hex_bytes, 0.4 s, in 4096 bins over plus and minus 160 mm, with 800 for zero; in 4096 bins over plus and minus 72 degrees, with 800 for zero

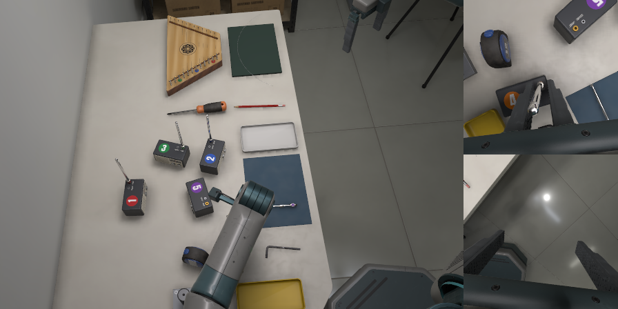R 362 914 945, 0 100 0, 77 0 64, 128. L -41 1058 373, -22 97 6, 26 0 97, 24. Camera 1126, -4 86 51, 100 4 0

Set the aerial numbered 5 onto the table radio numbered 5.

8008008008008008000007FE8157F3800800800D0C
